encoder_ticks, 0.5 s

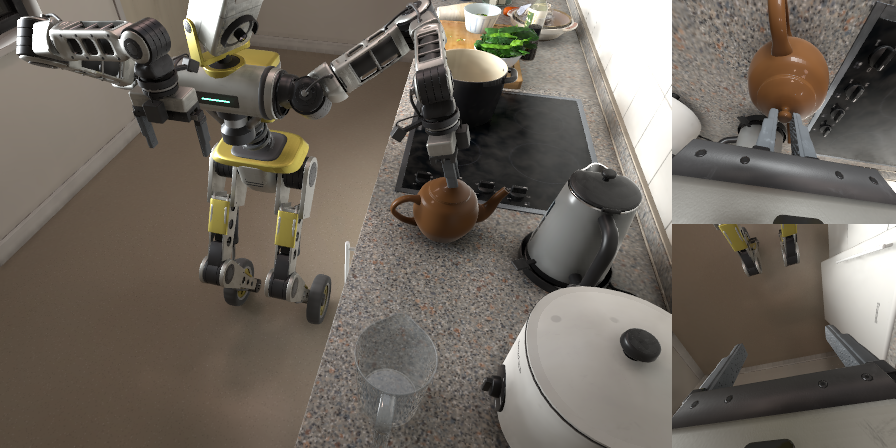R joints 128 8 -88 87 -53 98 -98, 339 34 216, 0 0 -100, 0 100 0, 110. L joints 40 132 -38 109 -77 85 -100, 226 582 151, 1 34 -94, -100 4 0, 18. Torso joints 336. Camera 966 528 721, -68 -18 -71, -25 97 -1
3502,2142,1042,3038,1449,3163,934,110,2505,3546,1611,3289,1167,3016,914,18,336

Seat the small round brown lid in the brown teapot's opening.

3502,2142,1042,3039,1449,3163,934,110,2504,3547,1617,3287,1170,3020,912,50,336
